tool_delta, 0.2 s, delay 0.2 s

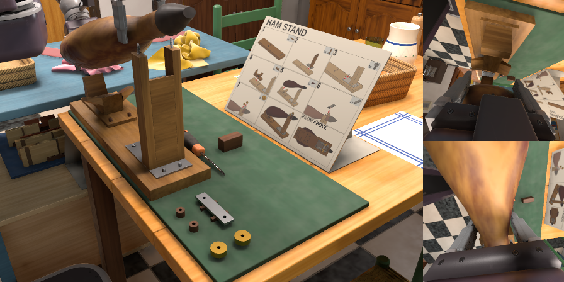R -146 232 856, 0 100 -3, 84 1 55, 73. L -329 383 1132, 40 72 -57, 82 -1 57, 94. Base. Camera 1310, 0 50 87, 100 1 0

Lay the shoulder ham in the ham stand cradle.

R506498537500503498490 L521495530501499500499 B500500500
